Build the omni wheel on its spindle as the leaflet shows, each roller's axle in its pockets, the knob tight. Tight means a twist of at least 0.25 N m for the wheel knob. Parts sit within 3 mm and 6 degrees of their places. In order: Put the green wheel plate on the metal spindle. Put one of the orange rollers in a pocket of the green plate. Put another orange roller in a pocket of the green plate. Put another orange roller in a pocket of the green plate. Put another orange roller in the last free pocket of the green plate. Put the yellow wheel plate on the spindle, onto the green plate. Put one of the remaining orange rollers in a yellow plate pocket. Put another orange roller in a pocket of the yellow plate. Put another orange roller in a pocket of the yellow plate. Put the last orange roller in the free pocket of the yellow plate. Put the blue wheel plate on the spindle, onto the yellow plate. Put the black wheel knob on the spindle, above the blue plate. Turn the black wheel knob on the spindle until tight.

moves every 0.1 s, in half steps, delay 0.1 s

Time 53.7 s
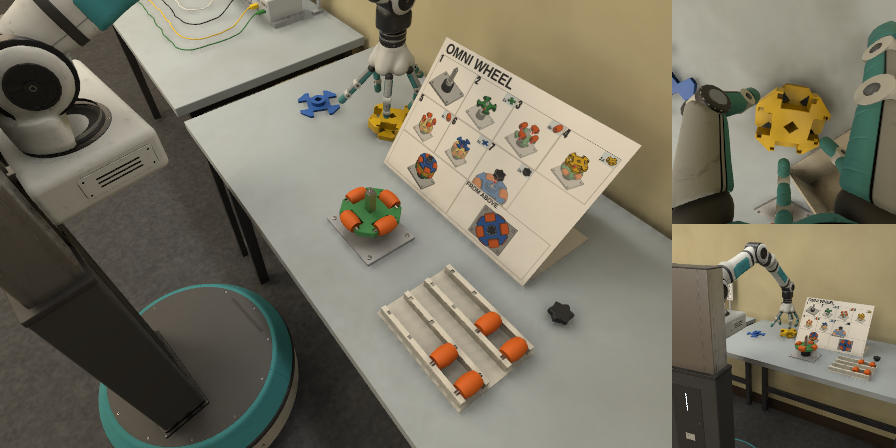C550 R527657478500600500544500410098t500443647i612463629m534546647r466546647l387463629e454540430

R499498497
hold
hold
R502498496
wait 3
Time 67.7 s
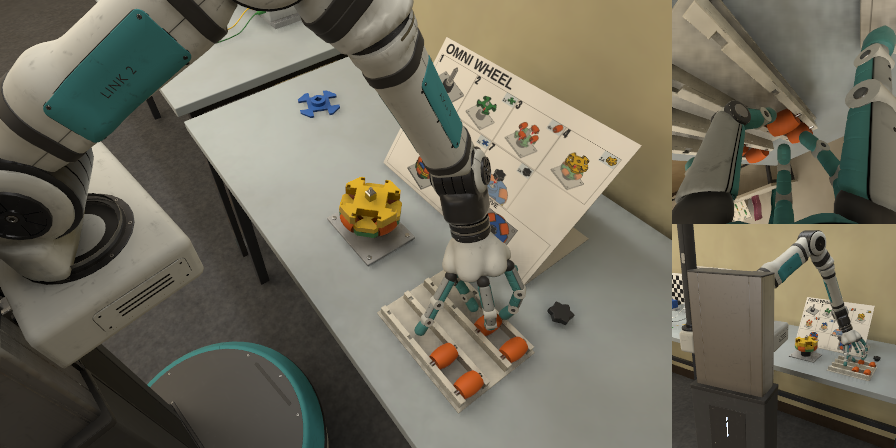C550 R557664332525587456550450429040t500472647i610464632m517523647r483523646l389464631e485526347

R502508495
R499502497500502500500
hold
hold
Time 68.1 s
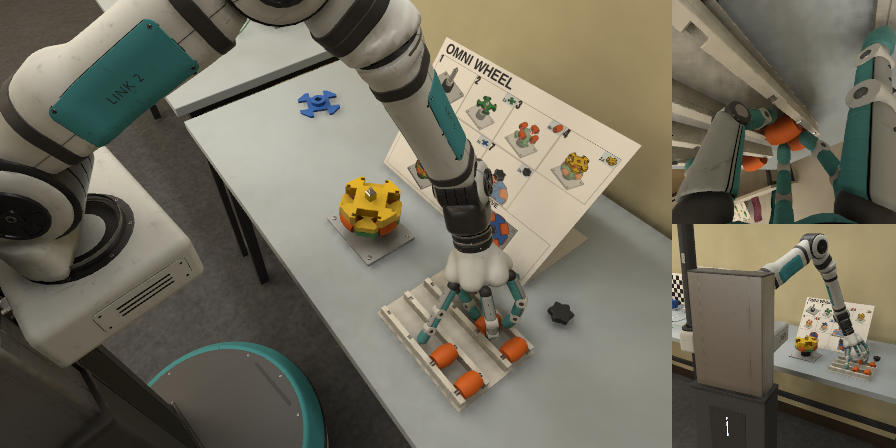C550 R558667331524587456550450429040t500472647i610464632m517523647r483522646l389464631e487529346

Rt500501500i503499497m499500500l499499498
Rt500504500m497497500r502497500
Rt500507500m495494500r505494500
Rt500505500m494492500r506492500
Rm497495500r503496500
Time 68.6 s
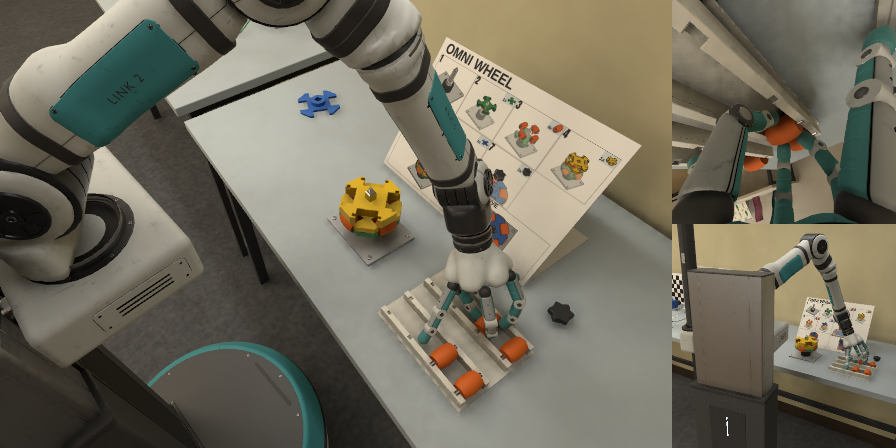C550 R558667331524587456549450429032t500477647i611464631m514520647r486519647l391464633e487529346

Rt500503498i502499498m499498498r501498498
Rt500507496i499500500m497496496r503496496l498500498
Rt500510495i496501503m495493495r504494495l502501501
Rt500509496i494502505l504502503
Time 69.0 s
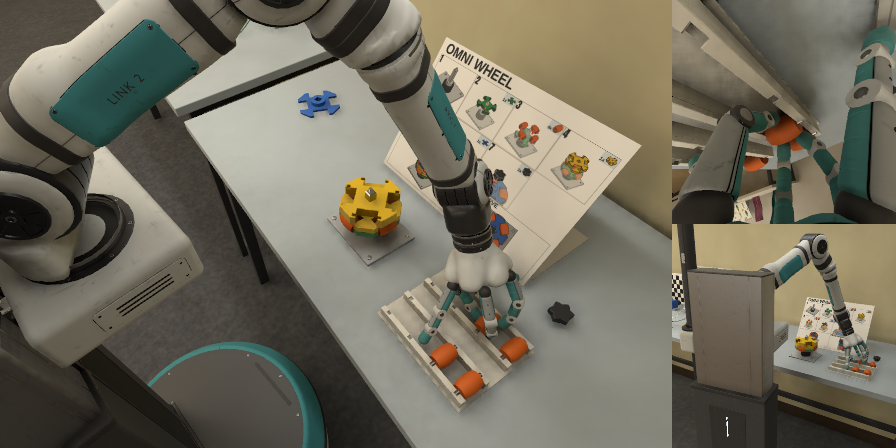C550 R558667331524587456549450429030t500477646i609464633m513519647r487519646l393465634e487529346

R500486500i495502504r504494497l504501503
R498472499i497501502l502501502
R490450509500496500500m496493497l501500500
R475432522498490499500i500500499
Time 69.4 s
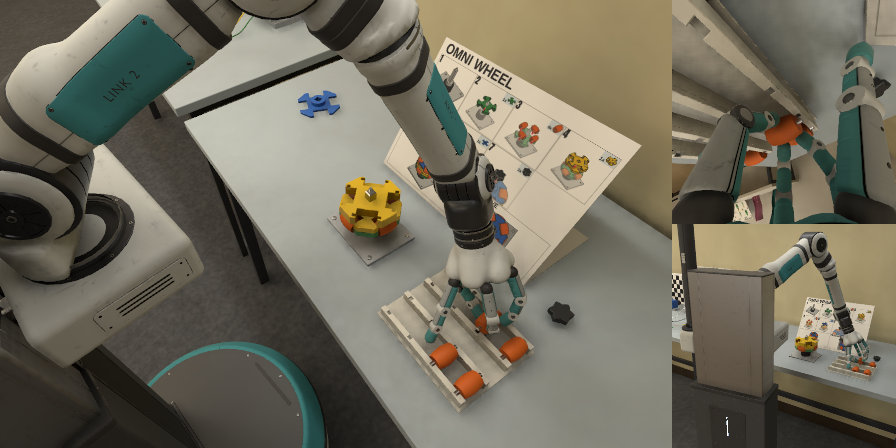C550 R557664331524587456550450429029t500478646i599468641m513519646r487518646l400468640e485527346

R455424544498484499500l501500500
R436428562496478500500i503499498l505502503
R424438574496474500500l507502504
R418448578495472502500
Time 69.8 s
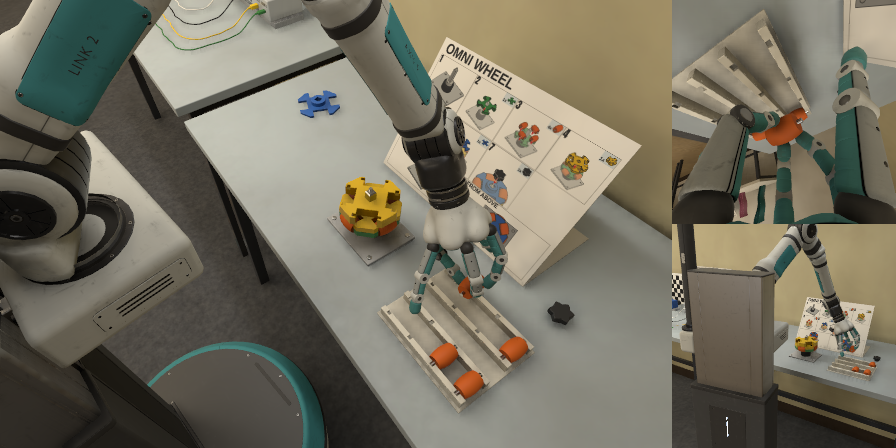C550 R547648342531585458559448438029t500478646i597469642m513519647r487518646l403468641e474514349

R417456579495470502500
R416460583496468500500r503494497l503501502
R414464582496466500500
R414466582493466501500
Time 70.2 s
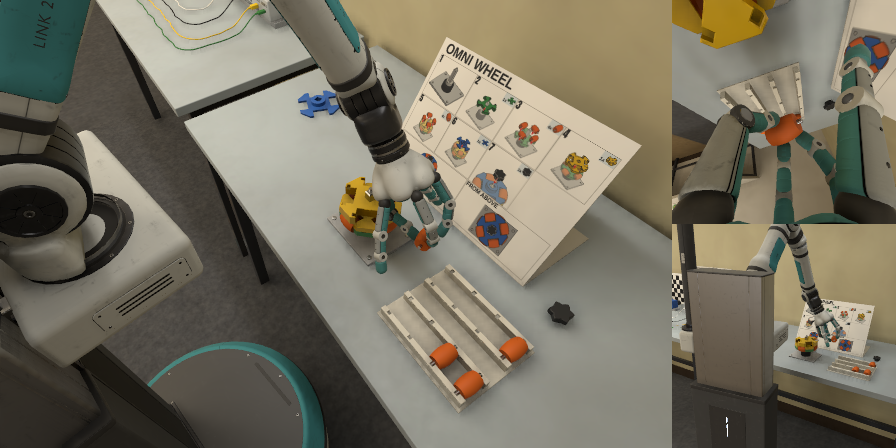C550 R530639359540584463571446455029t500478646i598468641m513519647r487518646l408470644e458503354

R414468582493466501500
R414474582495468502500i501500499m497493496l499500499
R413486584497472501500
R416500583497474501500
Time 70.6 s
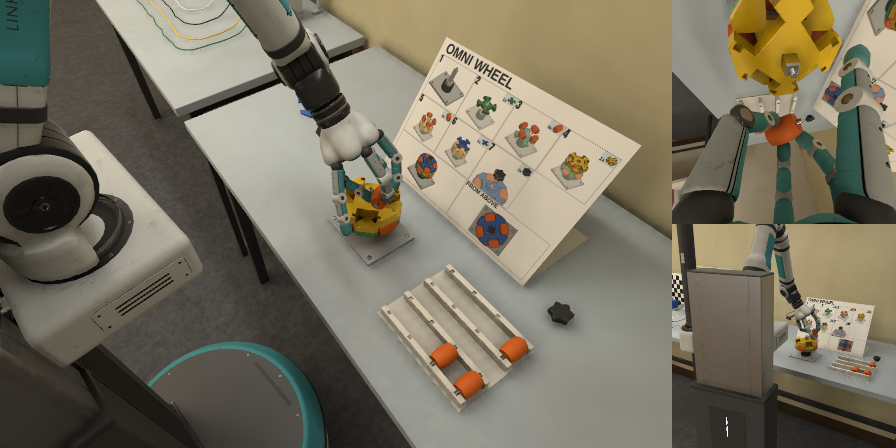C550 R511633378548582470580445476029t500477646i597468642m513519646r486518646l409470645e443496357

R431520568497478501500l502501501
R451540546497484501500
R474544524499492502500
R492534508499496502500
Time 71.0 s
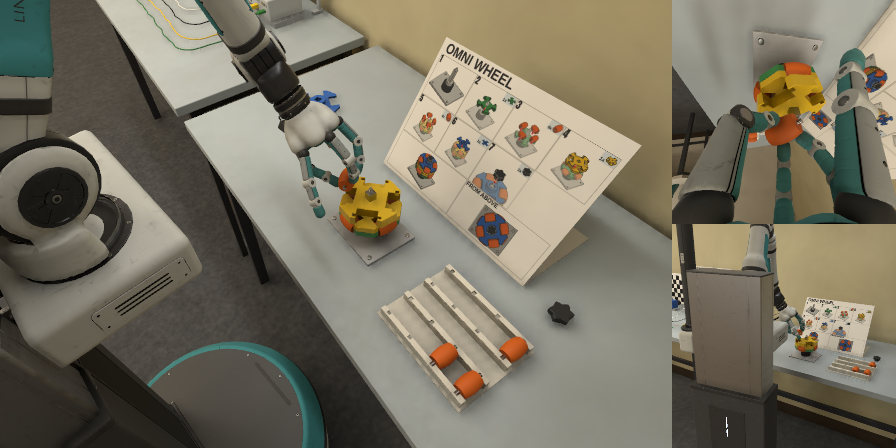C550 R498639391552582475582444489029t500477646i595469643m513519646r487518646l410471645e437498364

R498518499
R499506497502498501500
R499498497
hold
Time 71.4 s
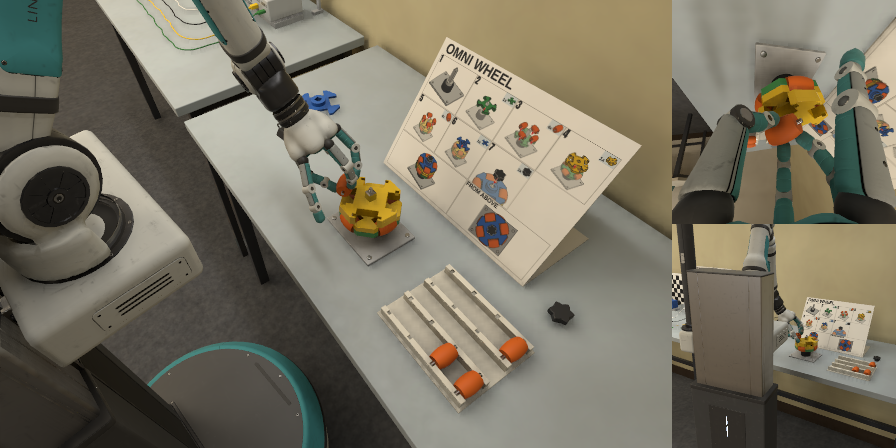C550 R498642391552582476583445490029t500477646i595469643m513519646r487518646l410471645e439500368

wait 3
R502498496
hold
hold
R502510496498502499500
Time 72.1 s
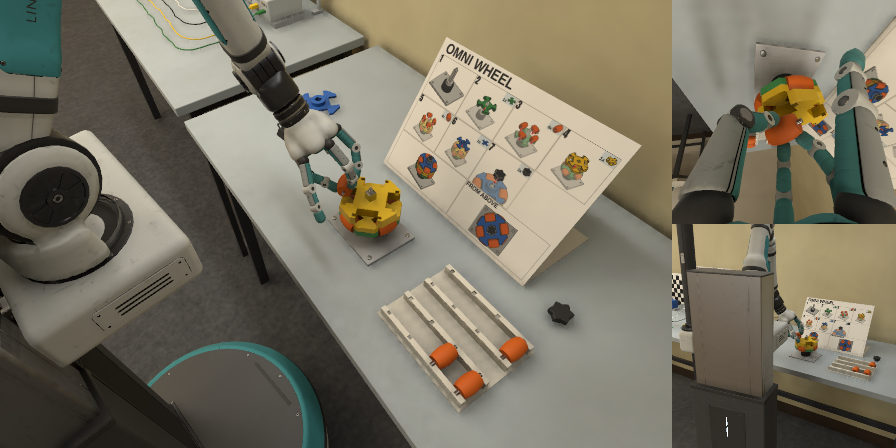C550 R498642391552582476583445490029t500477646i595469643m513519646r487518646l410471645e439500368

R502520496498504499500
R501518498
R500510500
R499506497507500499500
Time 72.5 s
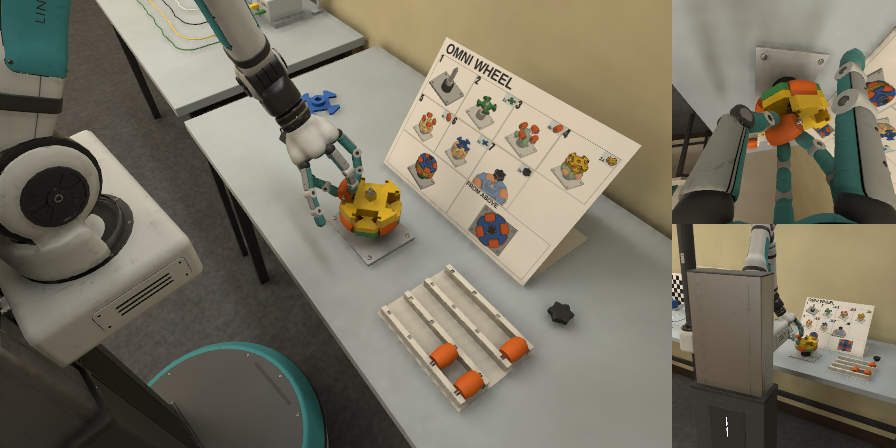C550 R498645391552582474582444489029t500477646i595469643m513519646r487518646l410471645e441502371

R500506496512500497500
R499506493514500497500
R499508493512500497500
R500508496507500499500
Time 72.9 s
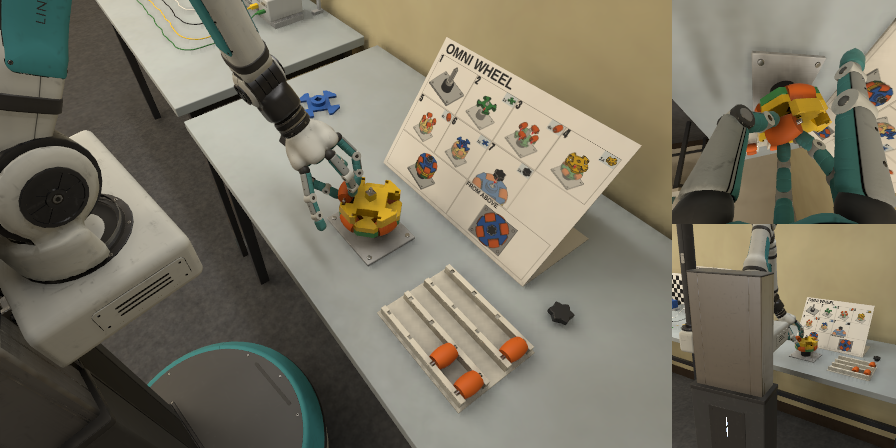C550 R498647391553582480582444485029t500477646i595469643m513519646r487518646l410471645e442502370

R500510496
R499508497
R499504497
hold
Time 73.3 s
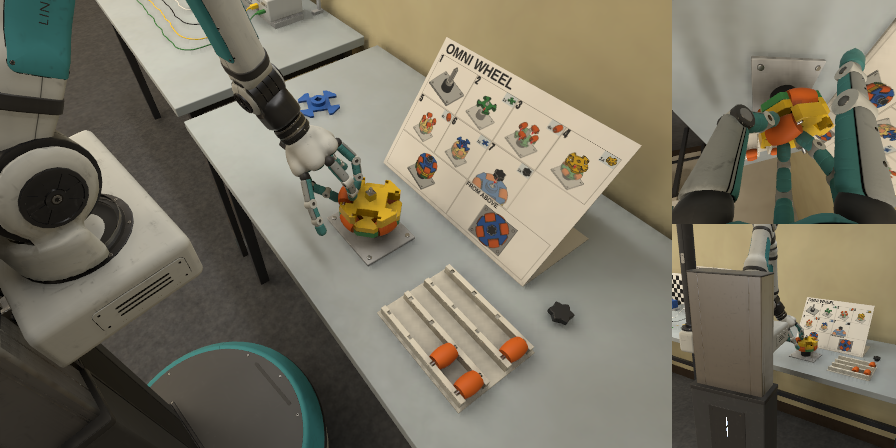C550 R498649391553583482581444484029t500477646i595469643m513519646r487518646l410471645e443503371

hold
Rt500505498i502499499m499497499r501497499
R500498496502500501500t500499500i501500500m500499500r500499500
Rm500501500r500501500
Rm500501500r499501500
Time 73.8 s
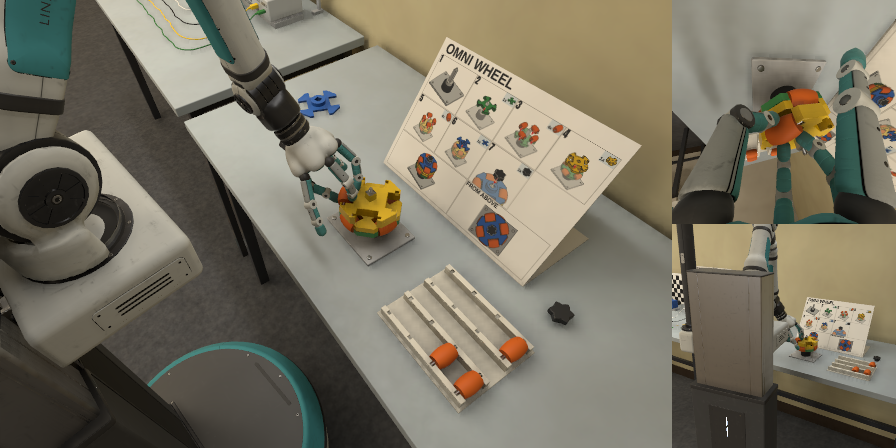C550 R498649391553583483581444483030t500477647i595469643m514519646r486518646l410471645e443503371

R501500498t500500499m501501500
R498498499t500499500i502499499m501501500r499501500l498499499
R491486500t500496500i504498497m502502500r498502500l496499498
R485472500
